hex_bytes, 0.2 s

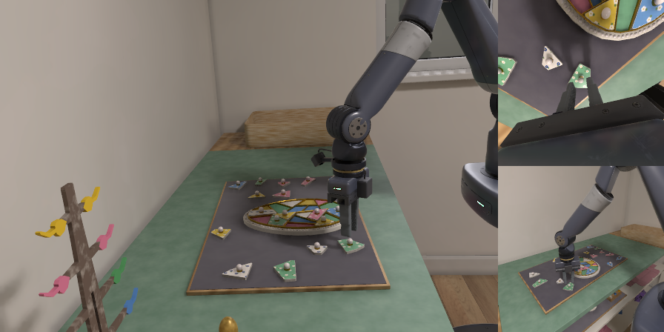R 181 429 942, 0 100 1, 56 0 83, 24. Base. Camera 484, -2 28 96, 100 8 0

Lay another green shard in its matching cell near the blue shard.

7FC80682C800800800C8B800800800
